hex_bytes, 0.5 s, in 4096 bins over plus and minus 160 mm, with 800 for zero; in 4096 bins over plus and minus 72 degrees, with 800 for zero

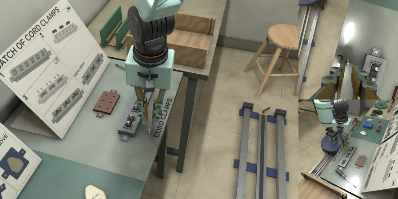R 3 670 578, 0 100 0, -99 0 17, 17. Camera 726, 0 71 70, 100 0 0

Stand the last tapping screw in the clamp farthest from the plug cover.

7FB80281C80280271AE69
